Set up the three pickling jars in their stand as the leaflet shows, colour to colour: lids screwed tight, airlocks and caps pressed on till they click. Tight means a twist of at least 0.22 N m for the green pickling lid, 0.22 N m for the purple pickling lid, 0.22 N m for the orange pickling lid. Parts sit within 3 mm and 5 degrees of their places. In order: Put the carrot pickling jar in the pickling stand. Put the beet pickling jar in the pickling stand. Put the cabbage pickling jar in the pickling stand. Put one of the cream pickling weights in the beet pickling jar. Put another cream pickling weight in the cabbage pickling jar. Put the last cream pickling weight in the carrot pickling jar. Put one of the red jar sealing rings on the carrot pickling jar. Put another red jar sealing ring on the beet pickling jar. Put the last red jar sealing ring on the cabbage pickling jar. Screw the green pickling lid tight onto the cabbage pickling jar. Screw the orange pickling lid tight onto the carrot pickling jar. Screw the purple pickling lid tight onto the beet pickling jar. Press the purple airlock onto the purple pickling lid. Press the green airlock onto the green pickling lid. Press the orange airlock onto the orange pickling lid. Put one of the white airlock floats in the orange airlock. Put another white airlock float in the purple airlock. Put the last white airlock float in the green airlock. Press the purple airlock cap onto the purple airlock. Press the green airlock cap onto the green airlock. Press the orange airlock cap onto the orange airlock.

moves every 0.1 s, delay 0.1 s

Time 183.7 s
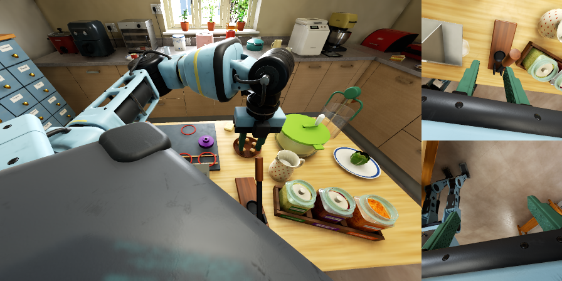C546 R628569195485597483575500433110e610525132 L529580315501600500600499499040e461539348 E542546

L448498514500496500500
L450500513500496501500
L451505512500496501500
L451512513500496501500
L451518514500496500500
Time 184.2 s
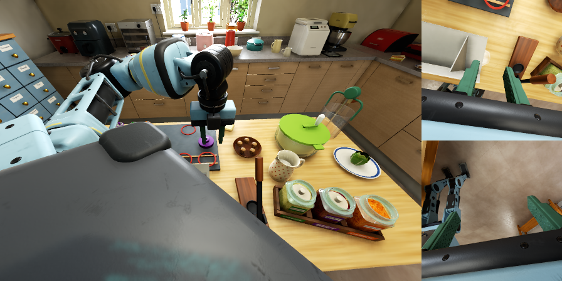C546 R628569195485597483575500433110e610525132 L501581323500600501600500506040e431541346 E542546

L451521513500496500500
L451522512500495501500
L452523512500495501500
L453523512500496500500
L453523511500496500500
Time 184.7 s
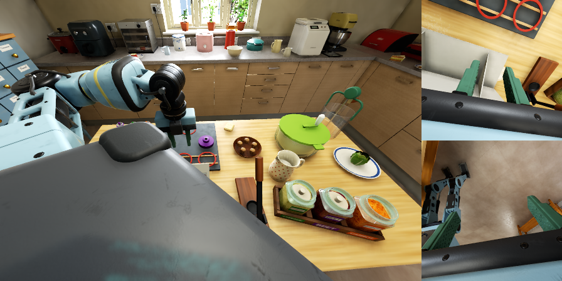C546 R628569194485597483575500433110e610526132 L475593330500600500599500515040e400545330 E542546

L452523510500496500500
L452523509500496500500
L451523508500495500500e471494455
L452523508501495501500e476495458
L452523508501496501500e481494461
